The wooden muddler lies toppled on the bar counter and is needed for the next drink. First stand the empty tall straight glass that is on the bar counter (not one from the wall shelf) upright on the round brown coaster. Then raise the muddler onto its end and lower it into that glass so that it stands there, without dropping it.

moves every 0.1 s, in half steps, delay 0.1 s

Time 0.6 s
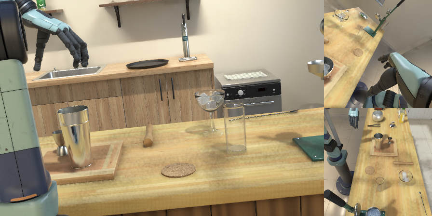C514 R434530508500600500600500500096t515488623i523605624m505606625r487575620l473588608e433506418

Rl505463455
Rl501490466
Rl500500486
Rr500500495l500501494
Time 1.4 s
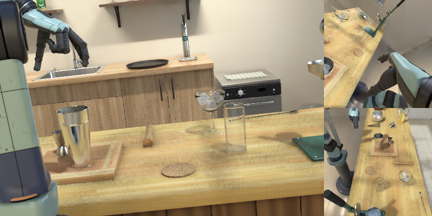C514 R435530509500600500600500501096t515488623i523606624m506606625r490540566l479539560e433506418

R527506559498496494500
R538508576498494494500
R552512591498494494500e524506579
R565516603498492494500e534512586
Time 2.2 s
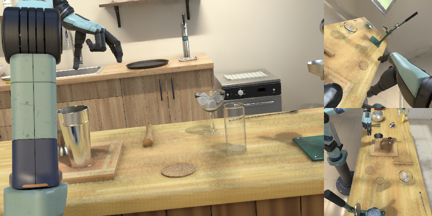C514 R454535539506600498599494508096t515488623i523606624m506606625r490540566l479539560e441509442

R649552609e584550592
R666558596502498502500e592556582
R676564582e599564571
R685570565504502504500e601568559
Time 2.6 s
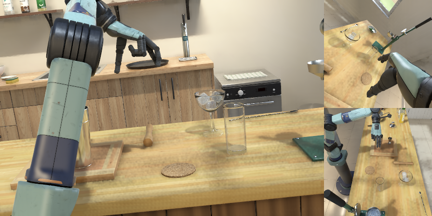C514 R481544558506600498599494510096t515488623i523606624m506606625r490540566l479539560e455517459

R688574549504504504500e600572547
R687578531504508504500e596572537
R678576514502508504500e591570526
R664574500502508504500e583566516
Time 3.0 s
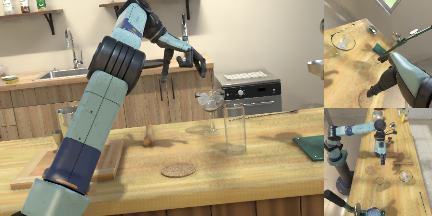C514 R513557566503600499600497507096t515488623i523606624m506606625r490540566l479539560e473530469

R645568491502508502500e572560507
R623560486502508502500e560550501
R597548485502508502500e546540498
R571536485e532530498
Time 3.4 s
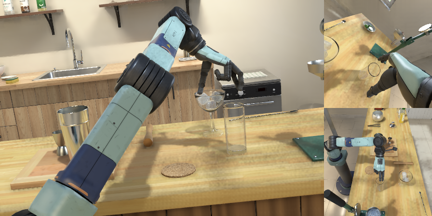C514 R538569565500600500600500503096t515488623i523606624m506606625r490540566l479539560e486541471

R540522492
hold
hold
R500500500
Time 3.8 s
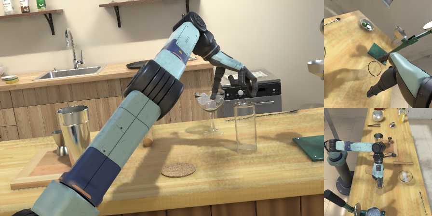C514 R545572563500600500600500501096t515488623i523606624m506606625r490540566l479539560e491545471

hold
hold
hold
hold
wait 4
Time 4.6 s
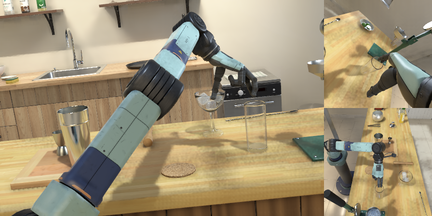C514 R545572563500600500600500501096t515488623i523606624m506606625r490540566l479539560e491545471

R518500499t500506501i500492501m500493500
R540500498t500511501m500489500
R572502497t500508501i500493501m500495500
R586508496t500504500i501497500m500496500
R574534496t500508501i500495500m500496500r500500499l500500499
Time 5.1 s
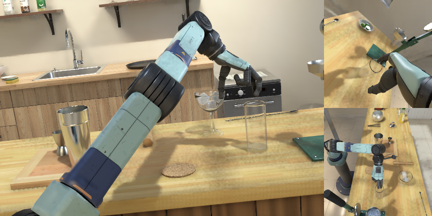C514 R551572563500600500600500501085t515497624i523597625m506598625r490540566l479539560e491548474

R546558498t500501500i500499500m500497500r500501500
R520566499
R506556500e527506475
R500532500l501500501
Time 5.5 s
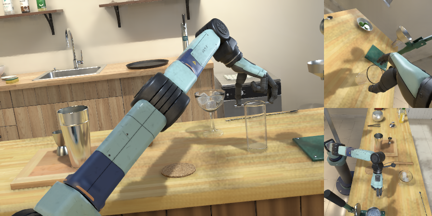C514 R561580562500600500600500501080t515500625i523595626m506595625r490540566l478539559e494553475

R500516500
hold
hold
Rr500499500
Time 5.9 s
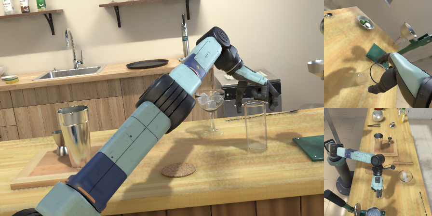C514 R561585562500600500600500501081t515499624i523595626m506595625r490541566l479539560e496553473

Rt500506500i500495500m500494500
Rt500512500i500489500m500488500
Rt500512500i500489500m500488500
Rt500511500i500489500m500490500
Rt500498500i500496500
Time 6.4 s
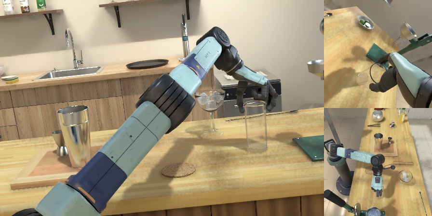C514 R561585562500600500600500501062t515508624i523585626m506584625r490540566l479539560e496553473

Rt500501500i500501500m500499500
Rt501513500i500497500m500496499r500501498l500500498
Rt501525497i499491499m500492498r500500497l500500497
R500496500t502531495i499486499m500487497r500500497
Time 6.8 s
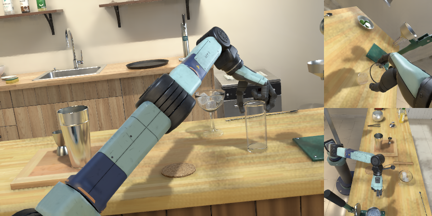C514 R561585562500600500600500501059t515509625i524583626m506582626r490540566l479539559e496553473

R498480500m500486497r500500497l501500497
R492462496t502530494i499484498m500484496r500500497
R467448486r500500497l501501498
R437448473r500500497l500500498
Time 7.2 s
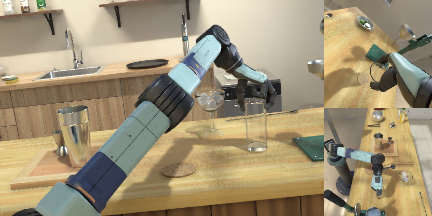C514 R561582562500600500600500501056t516511625i524582626m506582625r491540562l479539556e495553474

R408462460e498428420
R392480453r500500497l500500498e496426410
R382494448e490430411
R378498448e480434421
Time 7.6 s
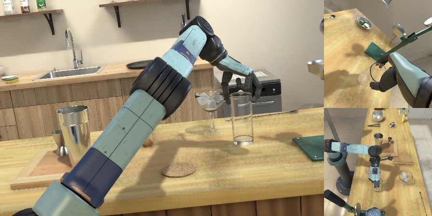C514 R547575556500600500600500501056t516511625i524582626m506582625r491540559l479539553e494542462

R380498448t501529495i498485498r499501499l500501499e471438429
R380498448e467444436
R380498448e463448442
R380500448t501528495i499486498m500485497r500502499l500501499e458452448
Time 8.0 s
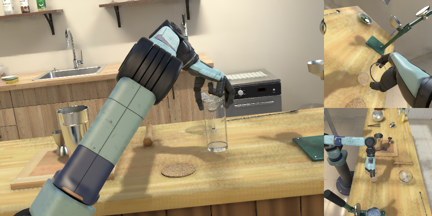C514 R526575547501600500600499501056t515511625i524582626m506582625r490541557l479540552e490530449

R386508453e458458454
R396516457e462464462
R420522466t502527495r500501499e473476473
R443522475i498487498
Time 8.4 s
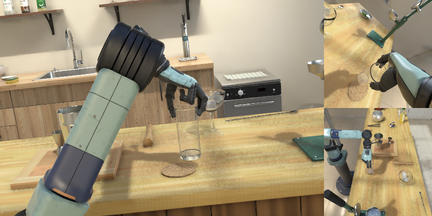C514 R506577539501600500600499501056t515511625i524582626m506582625r490542556l478541551e482522440

R471516487m500486497
Rt502527496
hold
hold
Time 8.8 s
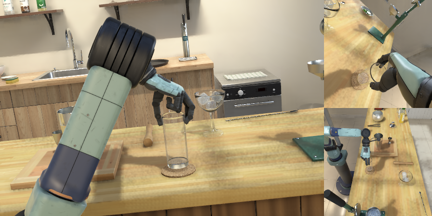C514 R499580536500600500600500501056t515511625i524582625m506581625r490543556l478541551e480520437

R500504502
R500512502t502528495
R500516500t503530494i499486498m499485496
R500516500
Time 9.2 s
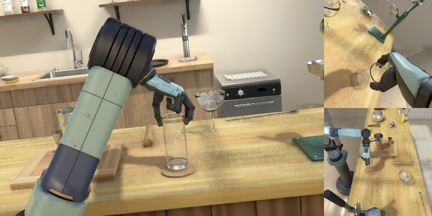C514 R499581536500600500600500501056t515510625i524581625m507581625r490543556l478541551e480521438

hold
Rt502530494
hold
hold
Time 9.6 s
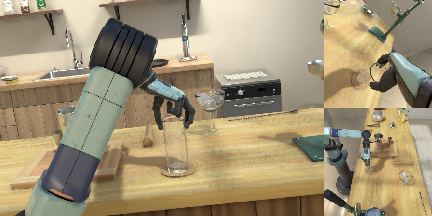C514 R499583536500600500600500501056t516511624i524581625m506581625r490543556l478541551e481521438

R500500500t501515499i499493500m500492499
Rt500499500i500499500m500499500
Rt500498500i500502500m500502500
Rt500497500i500504500m500504500
Rt500491500i500511500m500511500r500499502l500499501
R500496500t500488500i500512500m500513500r500497503l501497503
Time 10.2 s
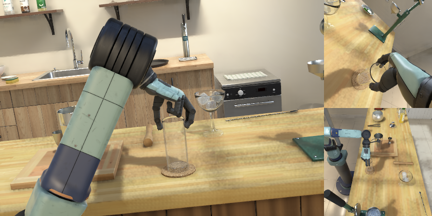C514 R499583536500600500600500501061t516507625i524584625m506583625r490543556l478541551e481521438

R500480500t499492500m500509500r500498506l500498505
R500460502t499498500i500503500r500499504
R498434510l500500502e490496504
R493418524502500500500r500500502l501500502e491500518
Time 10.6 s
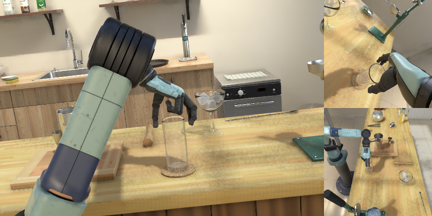C514 R499580536500600500600500501083t515497625i524596626m506595626r490540561l478539555e480520438

R481432555506502500500e500512548
R472458587510502502500r500500502e502524578
R465488610512500503500r500500502l500500502e503536598
R460502616512500503500r500500502e499542606
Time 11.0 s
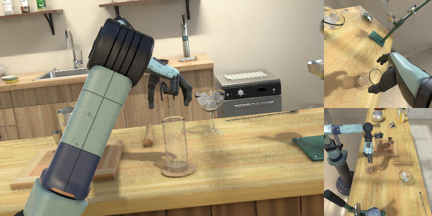C514 R496568544500600503600500500083t515498625i524596626m506595626r490540563l479539557e479522445

R460516616512500501500r500500502e493546606
R461526614512500501500l500500501e489550602
R463540612512500501500
R465550608512500501500
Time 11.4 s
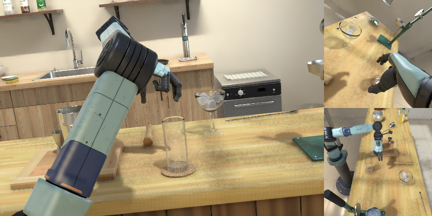C514 R490570565498600510600502500083t515498625i524596626m506595626r490540566l479539559e479529463

R467562605512500503500
R467566601512500503500
R467574597512500501500e478562577
R467576595512502501500
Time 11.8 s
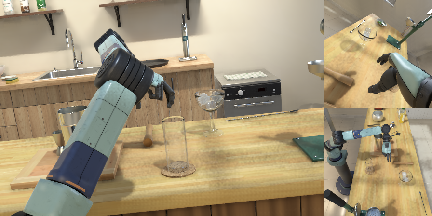C514 R484580584497599516600503500083t515498625i524596626m506595626r490540566l478539559e475539479

R470580593512502501500
R470580591512500501500
R472578587510500500500
R474572579510500500500
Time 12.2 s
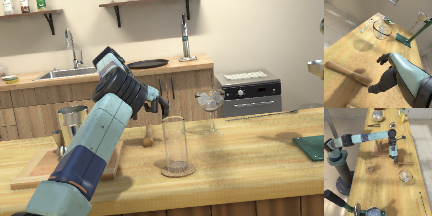C514 R478593601496597522600504500083t515498625i524596626m506595626r490540566l478539559e469551492

R479558563
R484542545506500500500
R493522526
hold
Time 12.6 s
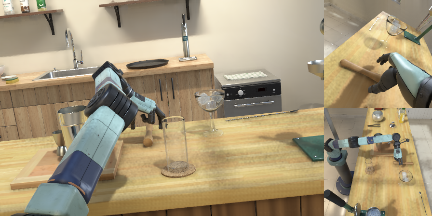C514 R474604613496596526600504500083t515498625i524596626m506595626r490540566l478539559e462561502

R500502502
hold
hold
R502516502t500504500i500495500m501495500
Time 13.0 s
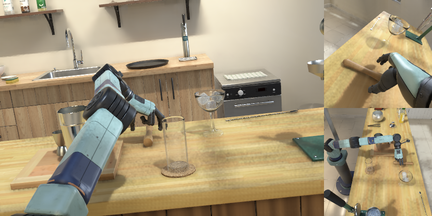C514 R474605614496596527600504500083t515498625i524596626m506595626r490540566l478539559e461562503

R506532506t500510500i500489500m501488500
R508544508t500510500i500489500e512524507
R508542506t500510500i500489500m500488500
R504528504t500509500i500490500m500493500
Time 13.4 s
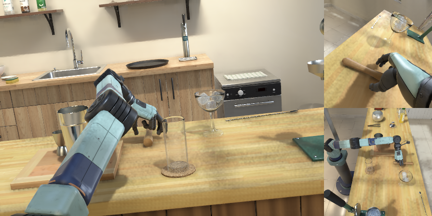C514 R475611615496596527600504500062t515507625i524584626m507584626r490540566l478539559e461564503

R502514502t500509500i500495500m500494500
Rt500498500i500499500m500499500
Rt501508499i499494499m500493499r500500499l501500499
Rt500503500i500498500m500498500r500500501l501500500
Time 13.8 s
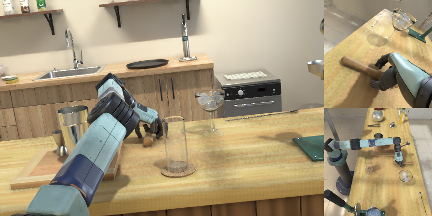C514 R475613616496596527600504500049t515514625i524578626m507578626r490540566l478539559e462566504

Rt501514498i499493499m499493498r500500499l500500499
Rt500506500i500493500m500492500r500500501l500500501
Rt500511500i500488500m500489500
Rt499509501i501490501m500490501
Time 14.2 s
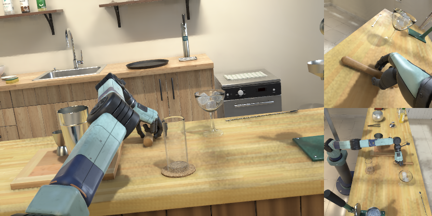C514 R475613616496596527600504500029t516525624i523569625m506568625r490540566l479539559e462566504

Rt500504499i500499499m500499499r500500499l500500499
Rt501509497i499498498m500497498r500500497l500500498
Rt501516494i499495497m500494496l501500497
R504498496500496500500t501514495r500500497
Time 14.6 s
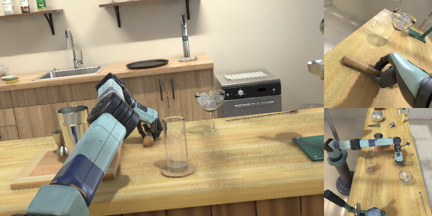C514 R475613616496596527600504500019t516531624i523564625m506565625r490540564l479539558e462566504

R513488487500490500500t501513496i499493498m499492497r500500497l501501497
R527482473500478500500r500500497
R544484456500464502500r500500497l500500498
R559492443500452502500r500500497l500500498
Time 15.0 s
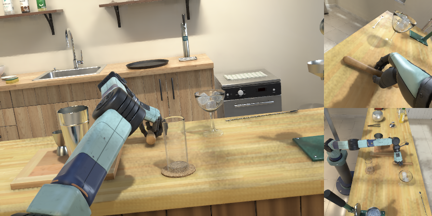C514 R478612613494596527600504508017t516531623i523564624m506564624r491540561l479540555e467563501

R567496431500444502500e621452392
R570498427500440500500r499501498l500501498e617466387
R572500425500438500500
R567500429500440500500
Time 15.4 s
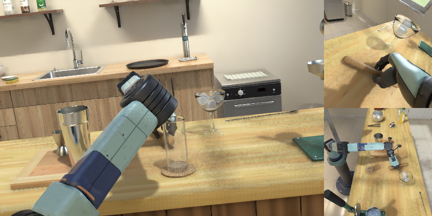C514 R489611601485596523591504540017t516531623i523563624m506564624r490540558l479540553e486554484

R561502437500446502500r500501499l500501499
R551504448500456502500
R540512460500470502500
R527514473500482500500t500513497r500501499l500501499
